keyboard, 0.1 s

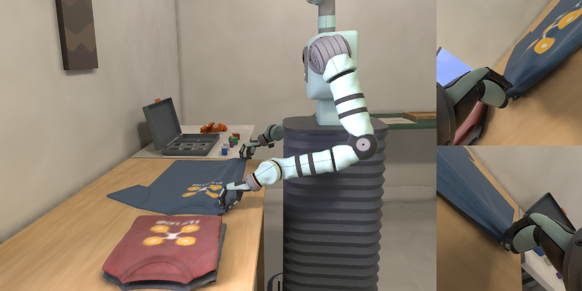R 117 496 1839, -34 94 6, -93 -34 15, 1, tips 14 34 103, 18 48 105, 3 48 105. L 16 497 1225, -33 94 5, 93 34 -15, 0, tips 13 -37 102, 18 -50 105, 3 -50 104. Base. Camera 517, -1 22 97, 100 3 0

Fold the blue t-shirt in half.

R> x1
